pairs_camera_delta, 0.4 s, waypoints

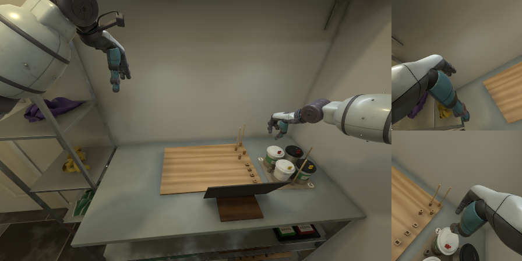R 428 17 847, -4 76 65, -26 -64 72, 18, tips 22 31 153, 23 85 154, 9 54 93. L -277 -186 575, 0 81 58, 12 58 -81, 119, tips 22 14 152, 30 -130 154, 6 -130 154. Base. Camera 747, 0 -81 -58

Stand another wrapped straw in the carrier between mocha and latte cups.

R: position x=-88 y=-75 z=+99 rotation rx=+0.4 ry=+10.8 rz=+6.9 grip=-1 thumb thumb_x=+0 thumb_y=+0 thumb_z=+0 index index_x=+0 index_y=+0 index_z=+0 middle middle_x=+0 middle_y=+0 middle_z=+0 | L: position x=+0 y=+0 z=+1 rotation rx=+0.0 ry=+0.1 rz=-0.1 | base forward=+0 left=+0 turn_left=+0.0
